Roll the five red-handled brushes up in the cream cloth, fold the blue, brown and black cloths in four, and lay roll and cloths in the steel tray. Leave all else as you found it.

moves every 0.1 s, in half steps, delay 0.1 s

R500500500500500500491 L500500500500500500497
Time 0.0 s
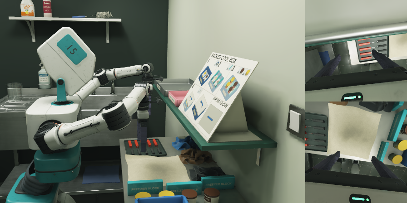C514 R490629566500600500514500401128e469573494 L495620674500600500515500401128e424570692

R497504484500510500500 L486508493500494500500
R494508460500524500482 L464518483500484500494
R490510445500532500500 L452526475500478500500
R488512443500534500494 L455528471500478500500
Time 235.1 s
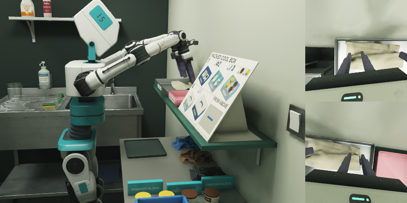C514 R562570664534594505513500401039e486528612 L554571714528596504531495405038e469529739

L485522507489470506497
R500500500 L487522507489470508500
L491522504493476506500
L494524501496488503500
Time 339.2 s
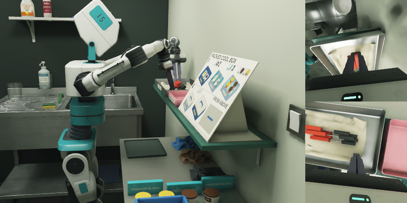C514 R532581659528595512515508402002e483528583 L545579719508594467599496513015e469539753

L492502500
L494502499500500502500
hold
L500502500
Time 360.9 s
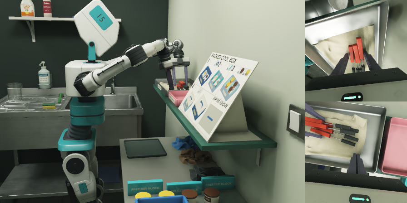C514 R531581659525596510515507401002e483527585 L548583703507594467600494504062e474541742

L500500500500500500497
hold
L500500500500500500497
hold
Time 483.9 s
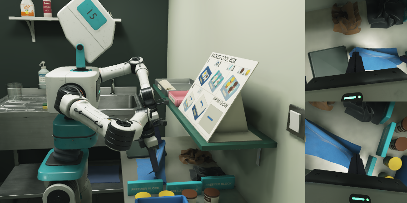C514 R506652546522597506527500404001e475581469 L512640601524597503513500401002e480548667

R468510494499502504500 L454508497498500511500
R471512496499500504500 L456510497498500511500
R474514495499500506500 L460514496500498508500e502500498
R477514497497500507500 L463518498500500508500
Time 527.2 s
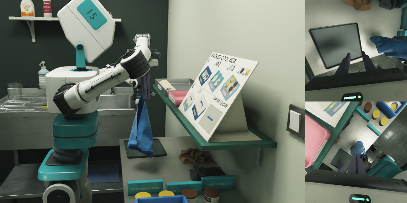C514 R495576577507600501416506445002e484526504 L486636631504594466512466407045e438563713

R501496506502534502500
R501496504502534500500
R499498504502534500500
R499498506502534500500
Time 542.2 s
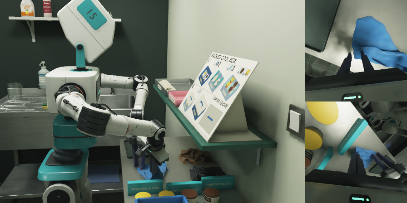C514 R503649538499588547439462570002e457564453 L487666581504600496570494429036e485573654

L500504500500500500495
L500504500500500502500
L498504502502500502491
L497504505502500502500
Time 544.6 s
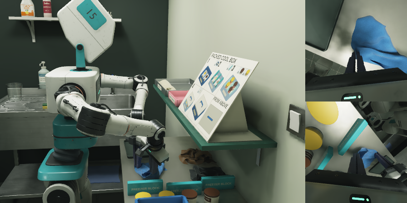C514 R503649538499588547439462570002e457564453 L484666583501600499570499429006e485572655

L497460505502500500495
L496450503
L498448502
L496452503
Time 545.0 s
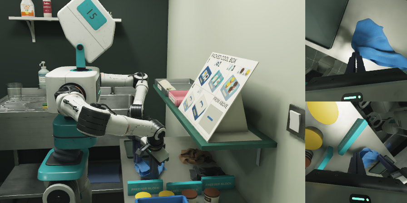C514 R503648538499588547439462570002e457564453 L484658584501600500570499429005e485568656

L496464503
L498476502
L500488500
hold
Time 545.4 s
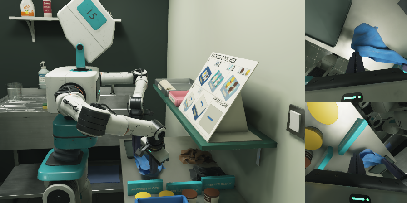C514 R503648538499588547439462570002e457564453 L483650585501600500570499429003e485563658

hold
hold
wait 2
R496482503497490495500 L501480504502508500500
R495462505492482491500 L502460508502516500500
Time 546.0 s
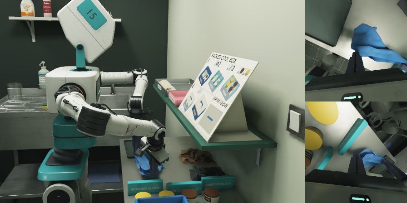C514 R503648538499588547439462570002e457564453 L483650585500600500570500429003e485563658

R493446506488480490500e508474507 L502444512502518498500
R491440508488478490500e508468507 L502438512502516498500
R489436508488478490500 L502432512504516497500
R491434508490480490500 L502428512504518497500e490452510
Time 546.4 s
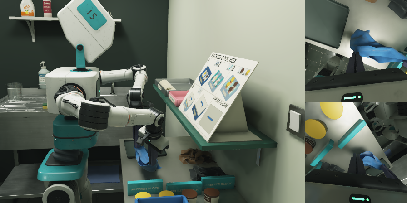C514 R502638539499592540427473562002e458559454 L484639587502600501561499421003e483557660

R491434508490480490500 L502430512504518497500
R491434506490478492500 L504434511502518498500
R491436504492476491500 L504436511502516500500
R491436504494474491500 L504434509502516500500
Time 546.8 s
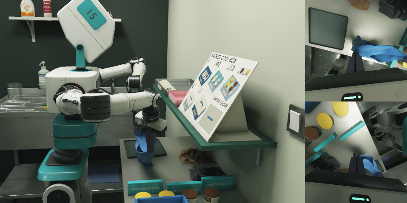C514 R500623540501595532416483552002e459553455 L484623589505600502550500413003e481547663

R489434504494474493500 L504432507502516500500
R489432504496474493500 L504432509500516500500
R491432504496474493500 L504432509500514500500
R490436502496472493500 L504434509500514500500
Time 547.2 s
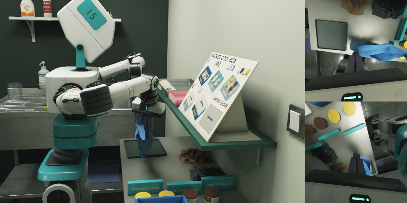C514 R498609541502596529407491535002e459548457 L485609592505600502539500408003e478541665

R490442502496472493500e502472510 L504442507502516498500
R492450502496474493500 L503452505502516498500
R494464501494474493500 L501466504500516500500
R496478501496476493500 L501478504500514500500
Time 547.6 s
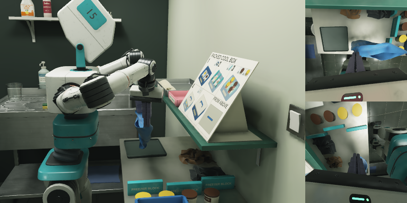C514 R496596542502596526401497516002e460543459 L486596593507600502528500404003e476536667

R498490500497486496500 L502490502500508500500
R500498500500494498500
L500500500
R500500500
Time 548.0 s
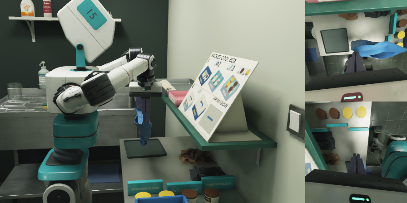C514 R495593542502597525400501504002e460542459 L486593594507600501522500402003e476536667

hold
hold
hold
hold
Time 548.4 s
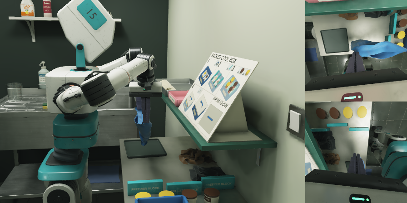C514 R495593542502597525400501504002e460542459 L486593594507600501522500402003e476536667

hold
hold
hold
hold
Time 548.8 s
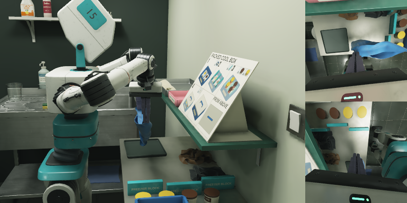C514 R495593542502597525400501504002e460542459 L486593594507600501522500402003e476536667

hold
hold
hold
hold
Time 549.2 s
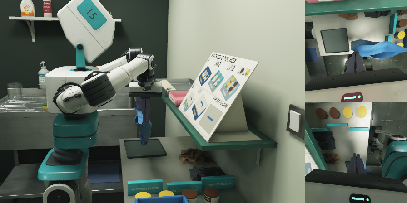C514 R495593542502597525400501504002e460542459 L486593594507600501522500402003e476536667

hold
hold
hold
hold
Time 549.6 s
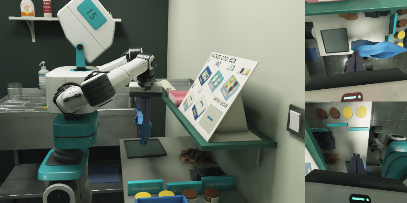C514 R495593542502597525400501504002e460542459 L486593594507600501522500402003e476536667

hold
L498500502500502500509
L499500504
L499500506
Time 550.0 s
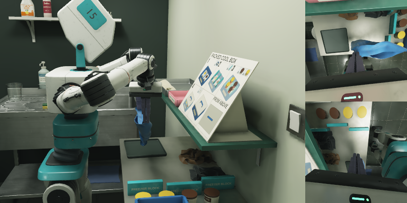C514 R495593542502597525400501504002e460542459 L486593594507600501521500402003e476536667

L500500508
L500500508
L498500509502500500509
L498500509
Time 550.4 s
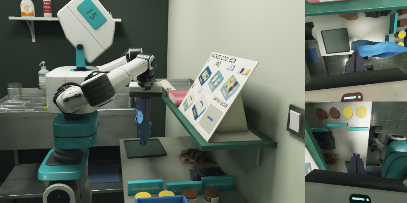C514 R495593542502597525400501504002e460542459 L486593595507600501521500402004e475536669

L500500508
L500500508e492496512
L500500508
L500498508
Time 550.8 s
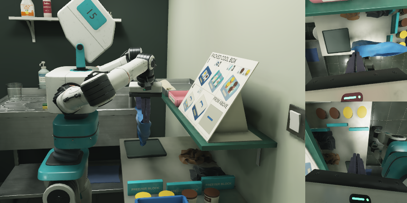C514 R495593542502597525400501504002e460542459 L485593597507600502521500402004e474536670

L500500508
L500500508
L498500509
L498500509
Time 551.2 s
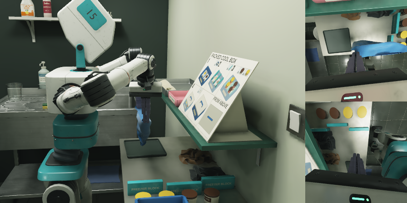C514 R495593542502597525400501504002e460542459 L485593599507600502521500402004e473536672

L500500508
L499500506
L499500506
hold
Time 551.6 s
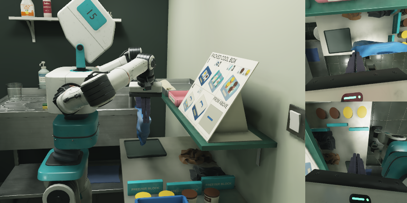C514 R495593542502597525400501504002e460542459 L485593601507600502521500402004e473536673

L500500502
hold
hold
hold
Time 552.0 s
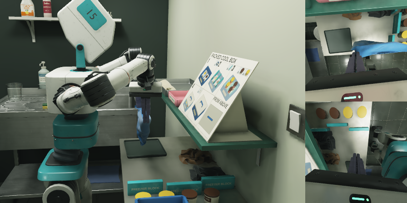C514 R495593542502597525400501504002e460542459 L485593601507600502521500402004e473536674

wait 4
L498500502
L499500504
L499500506
L499500506
L499500506
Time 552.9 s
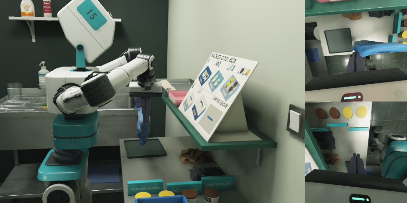C514 R495593542502597525400501504002e460542459 L485593602507600502521500402004e472537675

L499500506
L499500506
L499500506
L499500506
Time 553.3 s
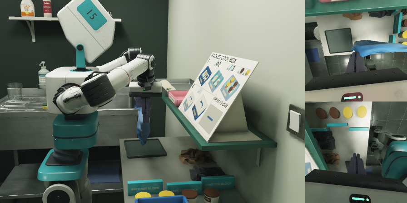C514 R495593542502597525400501504002e460542459 L485593603507600501521500402004e472537676

hold
hold
hold
hold
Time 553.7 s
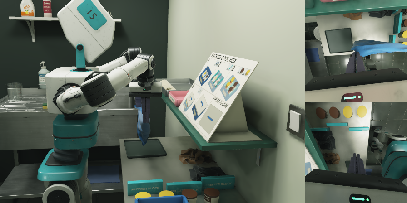C514 R495593542502597525400501504002e460542459 L485593603507600501521500402004e472537676

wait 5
L499500504
L499500506
L500500508
hold
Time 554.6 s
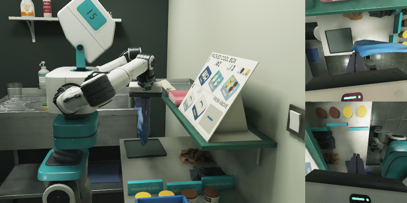C514 R495593542502597525400501504002e460542459 L485593604507600501521500402004e471537677

hold
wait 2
L499500506
hold
L500500508
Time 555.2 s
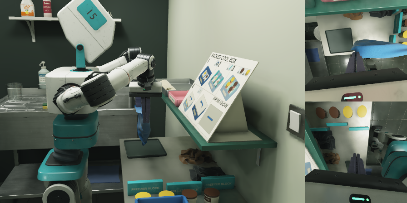C514 R495593542502597525400501504002e460542459 L484593604507600501521500402004e471537677

hold
hold
hold
hold
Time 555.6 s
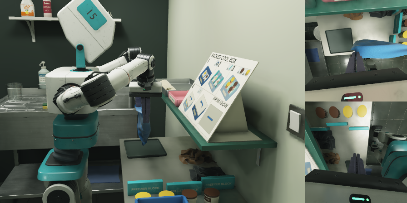C514 R495593542502597526400501504002e460542459 L485593605507600501521499402005e471537678

L497502507
L498502509
L500500510
L500500510
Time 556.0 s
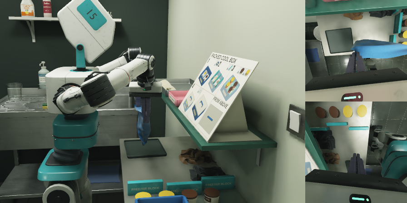C514 R495593543502597526400501504002e460542459 L484593605507600500521499402005e471538678

hold
L497502507502498502509
hold
hold
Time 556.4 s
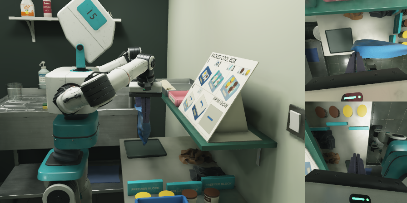C514 R495593543502597526400501504002e460542459 L484593605507600500521498402005e470538679

L500500508504500499500
hold
R501500496
hold
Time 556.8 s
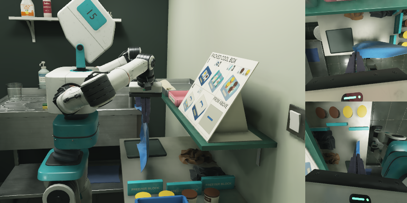C514 R495593542502597525400501504002e460542459 L484593606507600501521499402005e470538679

hold
L499502506
hold
L500500508
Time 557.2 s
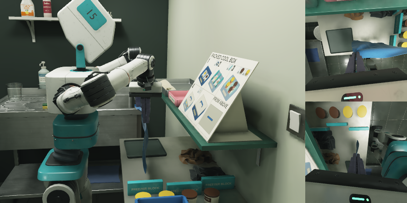C514 R495593542502597525400501504002e460542459 L484593606507600500521499402005e470538679

L500500508
hold
hold
hold
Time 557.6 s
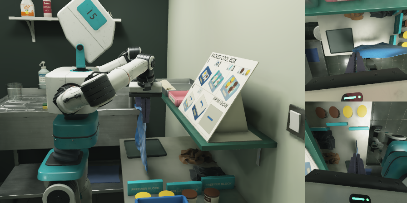C514 R495593542502597525400501504002e460542459 L484593606507600500521499402005e470538680

L498502509
L498502511
L498502511
L498500511
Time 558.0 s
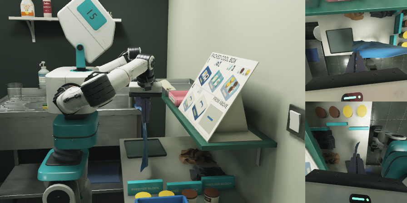C514 R495593543502597526400501504002e460542459 L484593607507600500522498402006e470538681

hold
hold
hold
L498502511
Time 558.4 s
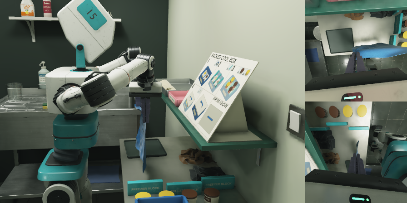C514 R495593543502597526400501503002e460542459 L484592607507600500522498402006e470538681

L499502513
L499502513
L499502513504500501509
hold
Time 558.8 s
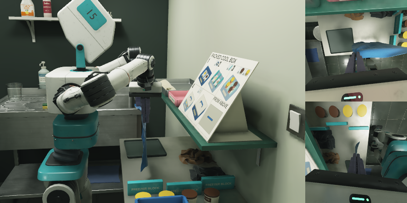C514 R495593543502597526400501503002e460542459 L484592608508600499522498402006e469538682

hold
hold
L498502511506500501509
hold
